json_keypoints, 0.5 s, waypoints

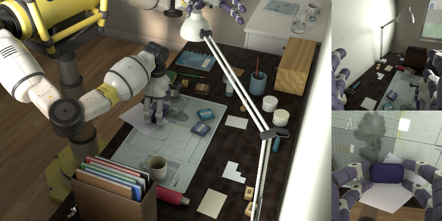R 550 66 774, 0 0 -100, 41 -91 0, 82, tips 30 -55 234, 29 53 234, -29 54 234, -29 -52 234. L 663 350 1210, 61 -79 -7, -79 -61 3, 202, tips 29 117 235, 29 -117 234, -29 -117 234, -29 117 234. Camera 1443 -1003 1953, -48 60 -64, 79 61 -1
{"right": {"points": [550.6, 65.9, 893.9, 529.4, 112.1, 773.8, 571.2, 19.0, 774.0], "thumb": [29.6, -54.7, 234.4], "index": [29.5, 52.9, 234.0], "middle": [-29.5, 53.7, 234.4], "ring": [-29.5, -52.2, 234.1]}, "left": {"points": [589.9, 444.3, 1218.4, 575.6, 281.7, 1212.9, 750.7, 417.6, 1207.2], "thumb": [29.5, 116.9, 234.5], "index": [29.5, -116.9, 234.5], "middle": [-29.5, -116.9, 234.5], "ring": [-29.5, 116.9, 234.5]}}

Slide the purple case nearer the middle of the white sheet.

{"right": {"points": [544.2, 31.0, 899.1, 533.9, 73.3, 779.1, 554.7, -11.3, 779.2], "thumb": [29.5, -50.5, 233.7], "index": [29.5, 49.0, 233.4], "middle": [-29.5, 48.2, 233.7], "ring": [-29.5, -48.7, 233.8]}, "left": {"points": [589.6, 444.7, 1217.9, 575.2, 282.0, 1212.4, 750.3, 417.8, 1206.6]}}
